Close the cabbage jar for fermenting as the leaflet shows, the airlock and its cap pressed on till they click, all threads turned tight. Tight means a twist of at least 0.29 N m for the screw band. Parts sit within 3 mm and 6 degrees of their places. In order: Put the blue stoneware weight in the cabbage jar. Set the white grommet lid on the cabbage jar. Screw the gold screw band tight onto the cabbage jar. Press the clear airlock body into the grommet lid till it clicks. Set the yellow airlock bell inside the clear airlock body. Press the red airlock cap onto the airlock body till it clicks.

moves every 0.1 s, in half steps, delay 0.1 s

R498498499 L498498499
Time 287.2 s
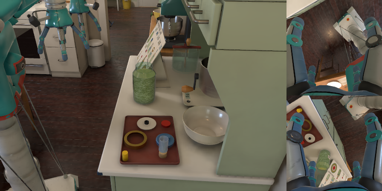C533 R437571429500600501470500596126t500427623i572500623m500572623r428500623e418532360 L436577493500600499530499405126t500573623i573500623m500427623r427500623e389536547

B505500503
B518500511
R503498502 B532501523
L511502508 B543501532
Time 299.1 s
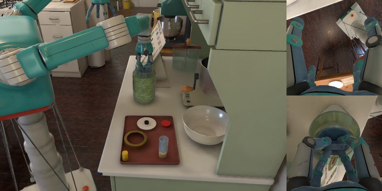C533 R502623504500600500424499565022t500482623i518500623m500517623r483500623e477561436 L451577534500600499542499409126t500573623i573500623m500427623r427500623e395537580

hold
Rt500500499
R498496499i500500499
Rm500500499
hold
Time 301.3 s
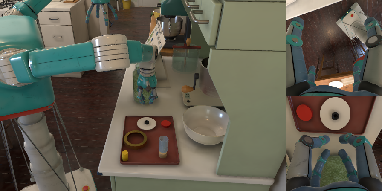C533 R506645455500600500427501568029t500479623i521500623m500521623r479500623e479564393 L451577534500600499542499409126t500573623i573500623m500427623r427500623e395537580

R500554458500502500500
R500540476
R500520490
hold
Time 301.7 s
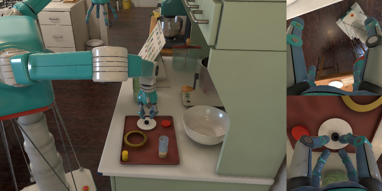C533 R506654449500600500427500569029t500479623i521500623m500521623r479500623e479568389 L451577534500600499542499409126t500573623i573500623m500427623r427500623e395537580

hold
hold
R496516502
R493534503
R494538501
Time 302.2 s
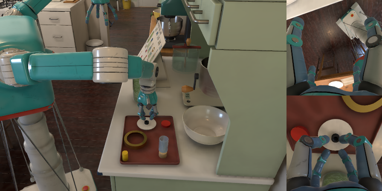C533 R505657449500600499427500569029t500479623i521500623m500521623r479500623e479570390 L451577534500600499542499409126t500573623i573500623m500427623r427500623e395537580

R497530500
R498514499
hold
R498498499
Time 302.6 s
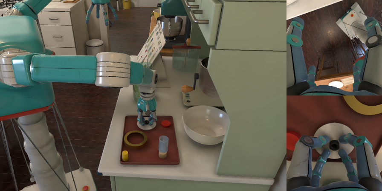C533 R505663449500600500427501569029t500479623i521500623m500521623r479500623e480573391 L451577534500600499542499409126t500573623i573500623m500427623r427500623e395537580

hold
Rt500504500i496500500m500496500r503500500
Ri495500500r504500500
Rt500504500m500495500
Rt500504500i495500500m500495500r504500500
Rt500504500i495500500m500495500r504500500
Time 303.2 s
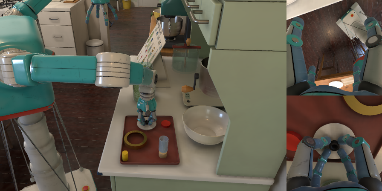C533 R505663449500600500427500569021t500483623i517500623m500517623r482500623e480573391 L451577534500600499542499409126t500573623i573500623m500427623r427500623e395537580

Rt500504500i495500500m500495500r504500500
Rt500499500i500500499m500501500r504500500
Rt500504498i494500497m500494497r505500498
Rt500509495i486500493m500487493r512500494
Rt500513494i481500490m500482490r516500491
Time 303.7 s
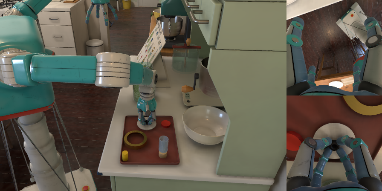C533 R505663449500600500427500569016t500485623i515500623m500515623r485500623e480573391 L451577534500600499542499409126t500573623i573500623m500427623r427500623e395537580

Rt500509495i485500492m500486493r512500493
Ri486500493
hold
hold
R499476502e497482498
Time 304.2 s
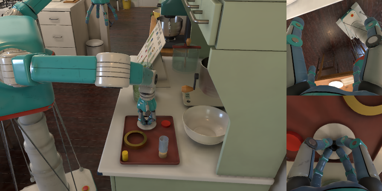C533 R505663449500600500427501569014t500486622i514500623m500514623r486500622e480573391 L451577534500600499542499409126t500573623i573500623m500427623r427500623e395537580

R499450502500498500500e493468493
R499426502500490500500e489460485
R497410505500480500500
R496400519500472500500
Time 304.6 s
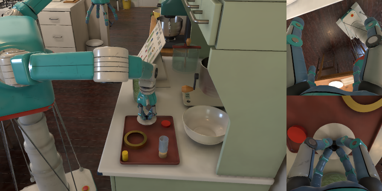C533 R505651450500600500424500565014t500486622i514500623m500514623r486500622e478565389 L451577534500600499542499409126t500573623i573500623m500427623r427500623e395537579

R497400532500468500500
R498402545500464500500
R496408551499462502500e499464536
R496412558499462502500e501466547
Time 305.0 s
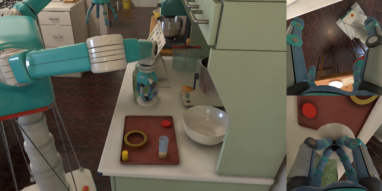C533 R505630458500600500410500543014t500486622i514500623m500514623r486500622e477557394 L451577534500600499542499409126t500573623i573500623m500427623r427500623e395537579

R495416567500462500500e501470554
R495430577500460500500
R495444587500460500500
R494462596500462500500
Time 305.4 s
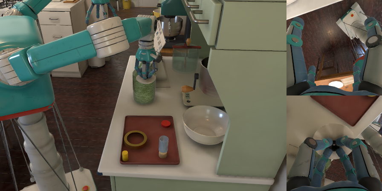C533 R504613473500600500401500514014t500486622i514500623m500514623r486500622e478553408 L451577534500600499542500409126t500573623i573500623m500427623r427500623e395537579

R494476600501462498500
R493488598501464498500e494506593
R493498588500466500500e489510590
R494502569500470500500
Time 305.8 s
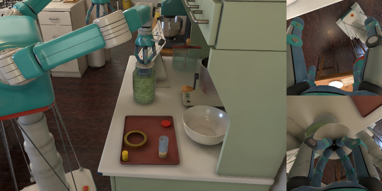C533 R502610495500600500401500486014t500486622i514500623m500514623r486500622e476554429 L451577534500600499542499409126t500573623i573500623m500427623r427500623e395537580

R494504547501476498500
R497500522501486498500
R499498504
hold
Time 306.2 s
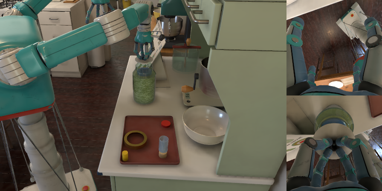C533 R501611504500600500404500471014t500486622i514500623m500514623r486500622e475556436 L451577534500600499542499409126t500573623i573500623m500427623r427500623e395537579

R498498499
R498500499
R500514497
R500528497
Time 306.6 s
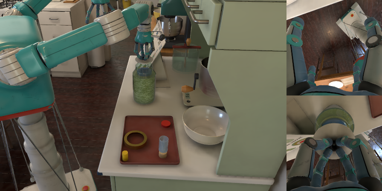C533 R502611504500600500404500471014t500486622i514500623m500514623r486500622e476557435 L451577534500600499542499409126t500573623i573500623m500427623r427500623e395537579

R500532497
R498530499
R498516499
hold
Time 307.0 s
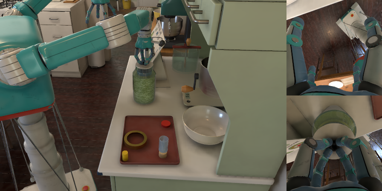C533 R502618503500600500404500471014t500486622i513500623m500514622r486500622e477560435 L451577534500600499542499409126t500573623i573500623m500427623r427500623e395537580

Rt500509496i485500492m501485493r514500493
Rt500511495i483500491m500483491r516500492
Rt500509496i486500493m500487493r513500493
R498498499t500503499i495500498m500495498r504500498
R498496499500498500500t500499500i501500500m500501500r499500500
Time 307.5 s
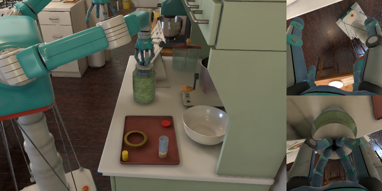C533 R502618503500600500404500471015t500486623i514500623m500514623r486500622e477560435 L451577534500600499542499409126t500573623i573500623m500427623r427500623e395537580

Rt500498500i502500500m500502500r498500500
R498496499500502500500t500497500i503500500m500503500r497500500
Rt500496500i504500500m500504500r496500500
Rt500488500i513500500m500513500r488500500
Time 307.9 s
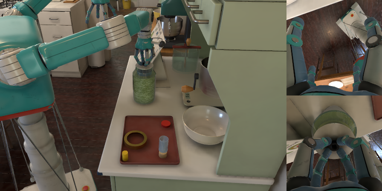C533 R502618503500600500404500472021t500482623i517500623m500517623r482500623e477560435 L451577534500600499542499409126t500573623i573500623m500427623r427500623e395537580

Rt500480500i520500500m500520500r480500500
Rt500475500i526500500m500526500r474500500
Rt500473500i528500500m500528500r471500500
Rt500478500i524500500m500524500r476500500
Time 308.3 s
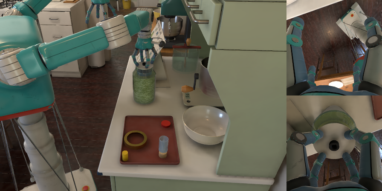C533 R502618503500600500404500472064t500460623i538500624m500538623r462500623e477560435 L451577534500600499542499409126t500573623i573500623m500427623r427500623e395537579

Rm500518500r484500500
Rm500508500
Rr498500500
R497492498
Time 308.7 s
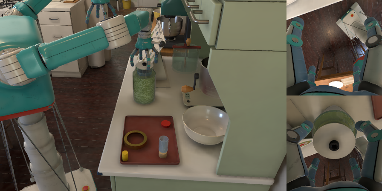C533 R502618503500600500404500472102t500443623i557500624m500558624r442500623e477560435 L451577534500600499542499409126t500573623i573500623m500427623r427500623e395537579

R497474498500502500500
R496460488500506500500e495474489
R493466451500508500500e504470449
R488480416500508500500e511476410
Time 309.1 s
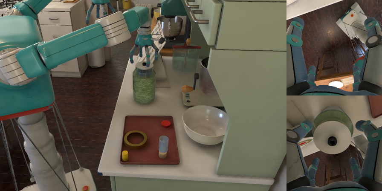C533 R501612499500600500403500475102t500442623i557500623m500558624r442500623e477556430 L451577535500600499542499409126t500573623i573500623m500427623r427500623e395537580

R487494396502508501500e511484393
R487504393502508501500e503488390
R486516398500508500500e498496398
R486528400499508502500e493504405
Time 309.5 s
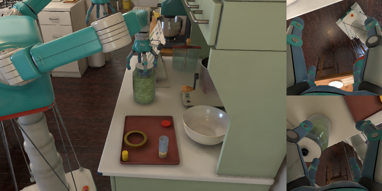C533 R499613476501600501402501481102t500442623i557500623m500558624r442500623e478553406 L451577534500600499542499409126t500573623i573500623m500427623r427500623e395537580

R487538403499510502500
R489546404500510500500
R488552409500510500500
R487556413499510502500
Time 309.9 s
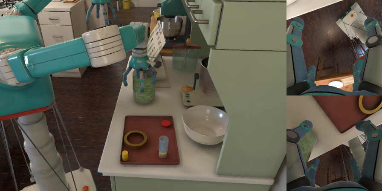C533 R497622458501600501401501487102t500442623i557500623m500558624r442500623e476555391 L451577534500600499542499409126t500573623i573500623m500427623r427500623e395537580

R488560416499508502500
R489562417500508500500e474518436
R489564417500510500500e472516442
R489566422500510500500
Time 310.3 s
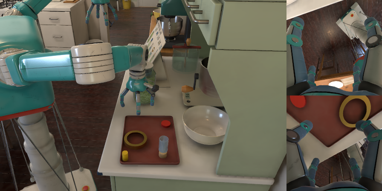C533 R495638437500600500400500495102t500442623i557500623m500558624r442500623e469561373 L451577534500600499542499409126t500573623i573500623m500427623r427500623e395537580

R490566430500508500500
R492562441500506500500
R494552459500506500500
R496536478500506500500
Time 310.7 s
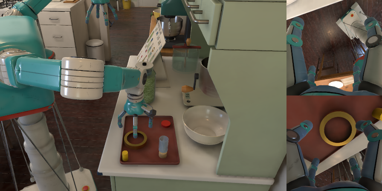C533 R494652424500600501400500501102t500442623i557500623m500558624r442500623e466566365 L451577534500600499542499409126t500573623i573500623m500427623r427500623e395537579

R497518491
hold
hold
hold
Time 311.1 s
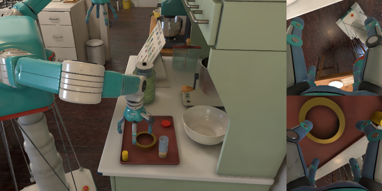C533 R494655423500600500400500503102t500442623i557500623m500558624r442500623e466567365 L451577534500600499542499409126t500573623i573500623m500427623r427500623e395537579

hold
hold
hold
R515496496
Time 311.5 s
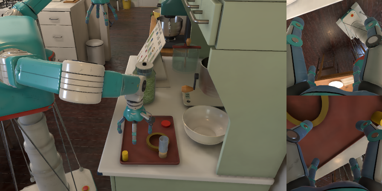C533 R494655423500600500400500502102t500442623i557500623m500558624r442500623e466567365 L451577534500600499542499409126t500573623i573500623m500427623r427500623e395537579

R535496492
R551498489
R562496487
R564496486
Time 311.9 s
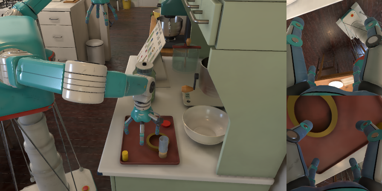C533 R503655422500600500400500503102t500442623i557500623m500558624r442500623e467567366 L451577534500600499542499409126t500573623i573500623m500427623r427500623e395537579

R561496486e513502519
R548496490
R533496494
R515498496498500499500
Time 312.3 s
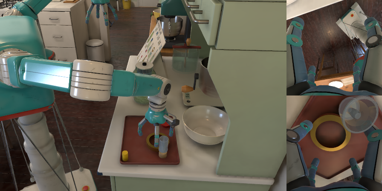C533 R515654419499600500400499502102t500442623i557500623m500558624r442500623e470569371 L451577534500600499542499409126t500573623i573500623m500427623r427500623e395537579

hold
hold
R498496499
R498498499501504498500
R499506502500524500500
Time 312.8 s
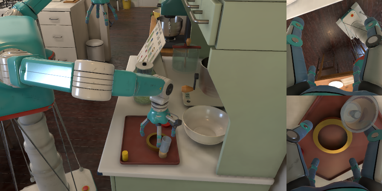C533 R516654419500600500400500503102t500442623i557500623m500558624r442500623e470569371 L451577534500600499542499409126t500573623i573500623m500427623r427500623e395537579

R499514504500544500500
R499522504500552500500
R500528503500550500500
R499528502500532500500
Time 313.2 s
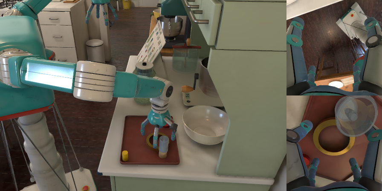C533 R516659420500600500406500534102t500442623i557500623m500558624r442500623e472572373 L451577534500600499542499409126t500573623i573500623m500427623r427500623e395537579

R497524500
R498518499
R500512500
hold
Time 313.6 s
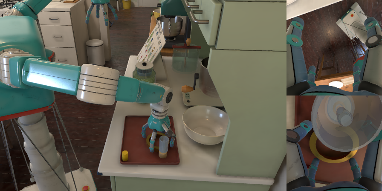C533 R516664420500600500410500543102t500442623i557500623m500558624r442500623e473574374 L451577534500600499542499409126t500573623i573500623m500427623r427500623e395537579

hold
hold
Rt500507500i496500500m500496500r505500500
hold
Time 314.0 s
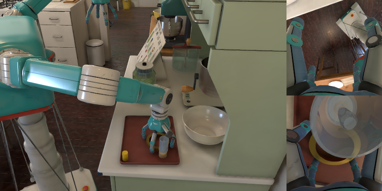C533 R516664420500600500410500543102t500443623i557500623m500558624r443500623e473574374 L451577534500600499542499409126t500573623i573500623m500427623r427500623e395537579

R498498499i496500500r505500500
Rt500501500i496500500m500496500r505500500
Ri496500500m500496500r505500500
Rt500501500i496500500r505500500
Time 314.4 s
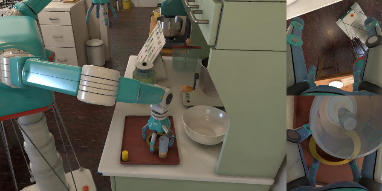C533 R516665420500600500410500543091t500449623i552500623m500553624r449500623e473574374 L451577534500600499542499409126t500573623i573500623m500427623r427500623e395537579

Rt500502500i501500500m500496500r500500499
Rt500503500m500501500r499500500
Rt500500499
Rt500511499i481500498m500482498r520500498
Rt500524496i462500492m500462492r538500491
Rt500534491i451500483m500450483r549500482
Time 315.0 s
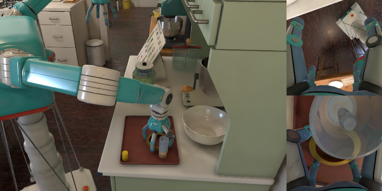C533 R516665420500600500410500543086t500451623i550500623m500551623r451500623e473574374 L451577534500600499542499409126t500573623i573500623m500427623r427500623e395537579

Rm500452484
Rr547500483
hold
Rt500532492
hold
R498486499
R498464499e495478497
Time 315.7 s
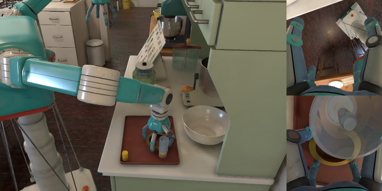C533 R516664420500600500410500543084t500452623i549500623m500550623r452500623e473574374 L451577534500600499542499409126t500573623i573500623m500427623r427500623e395537579

R499440502500494500500
R498418506500482500500
R494412523500470500500
R491414545500464500500
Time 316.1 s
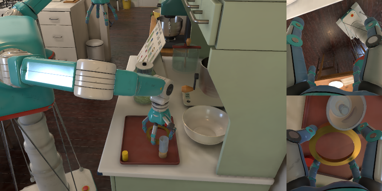C533 R516650421500600500406500534084t500452623i549500623m500550623r452500623e471567372 L451577534500600499542499409126t500573623i573500623m500427623r427500623e395537579

R488422567500460500500
R486432580500456500500e516474540
R485440585500454500500e519476550
R486442587500452500500e520480555
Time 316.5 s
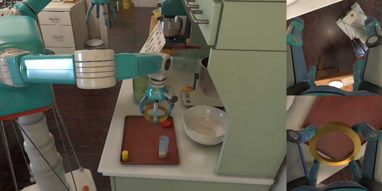C533 R513635436500600500400500503084t500452623i549500623m500550623r452500623e473561380 L451577534500600499542499409126t500573623i573500623m500427623r427500623e395537580

R484446589500452500500e519484560
R484446589500450500500e517482563
R483446591500448500500
R483448591500448500500
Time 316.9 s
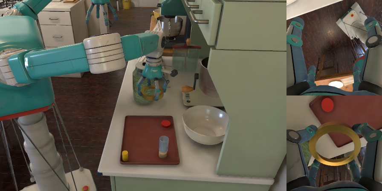C533 R510623456500600500406500465084t500452623i549500623m500550623r452500623e477558394 L451577534500600499542500409126t500573623i573500623m500427623r427500623e395537579

R483452591500450500500
R484454593500450500500
R484460596501452498500e503490587
R483470598501454498500e498492591
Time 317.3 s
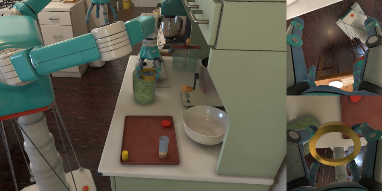C533 R506613477500600500427500432084t500452623i549500623m500550623r452500623e479556412 L451577534500600499542500409126t500573623i573500623m500427623r427500623e395537580

R481480597500456500500e495502591
R483490591500460500500e492510589
R488498570501466498500e491512569
R491500540501476498500e493506541
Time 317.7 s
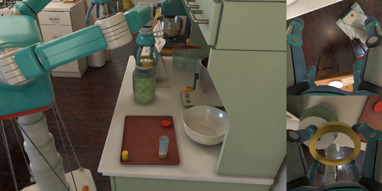C533 R503610498500600500452500412084t500452623i549500623m500550623r452500623e477557431 L451577535500600499542499409126t500573623i573500623m500427623r427500623e395537580

R492500526501482498500e503528527
R491500523501484498500e512570521
R498502513500490500500e513584516
Re505546506
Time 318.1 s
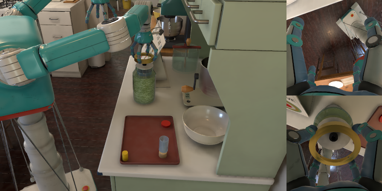C533 R501611504500600500465500406084t500452623i549500623m500550623r452500623e478569435 L451577534500600499542499409126t500573623i573500623m500427623r427500623e395537580

hold
hold
hold
hold
